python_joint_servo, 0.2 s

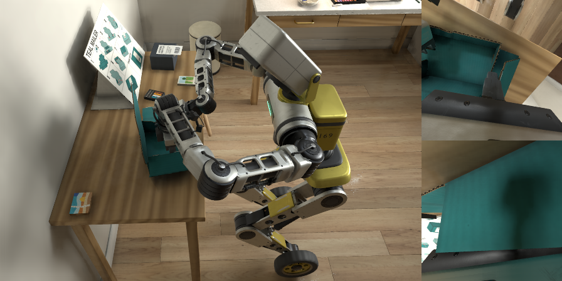R joints 91 35 -101 125 24 -89 100, 504 -101 51, 87 -5 -49, 5 100 0, 2. L joints 106 27 -92 93 104 -95 77, 443 82 93, 0 1 -100, -17 99 1, 0. Torso joints 207. Base. Camera 357 860 985, -4 -68 -73, -100 6 0
right.servo_j([1.583, 0.605, -1.763, 2.180, 0.417, -1.549, 1.740])
right.gripper.move(0.002)
left.servo_j([1.846, 0.463, -1.606, 1.631, 1.820, -1.651, 1.339])
left.gripper.move(0.000)
torso.move(0.207)
base.move(0.000, 0.000, 0.000)

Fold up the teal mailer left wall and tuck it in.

right.servo_j([1.574, 0.603, -1.776, 2.172, 0.395, -1.544, 1.746])
right.gripper.move(0.000)
left.servo_j([1.838, 0.464, -1.611, 1.630, 1.813, -1.645, 1.339])
